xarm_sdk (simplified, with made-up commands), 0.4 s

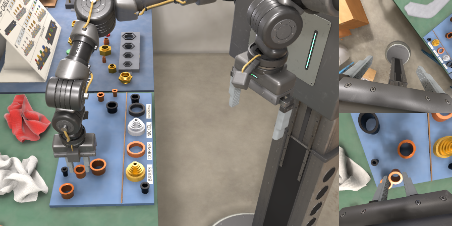R 580 -276 91, -5 -6 -100, -83 55 1, 33. L 362 135 465, 0 0 -100, 0 -100 0, 110. Camera 895 547 1020, -47 -60 -65, -80 60 2
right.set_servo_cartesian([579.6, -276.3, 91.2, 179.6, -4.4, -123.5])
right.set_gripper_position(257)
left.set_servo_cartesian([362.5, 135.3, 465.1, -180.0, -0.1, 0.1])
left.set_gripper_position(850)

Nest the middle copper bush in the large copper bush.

right.set_servo_cartesian([630.4, -268.6, 79.9, 180.1, -5.2, -123.6])
right.set_gripper_position(176)
left.set_servo_cartesian([362.7, 136.1, 464.9, -180.0, 0.0, 0.2])
